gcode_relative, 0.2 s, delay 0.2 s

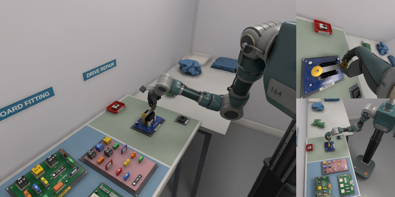R 308 -511 101, 0 0 -100, 8 -100 0, 18, tips 16 31 124, 24 62 125, 6 65 124, -10 43 56, -22 42 51. Base. Camera 542 304 681, -21 -82 -53, -97 24 1

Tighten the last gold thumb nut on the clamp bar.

G91 G1 X0.6 Y0.3 Z-0.1 A0.0 B-0.3 C-12.3 S2.9
M100 (base) 0.2 -0.3 0.0
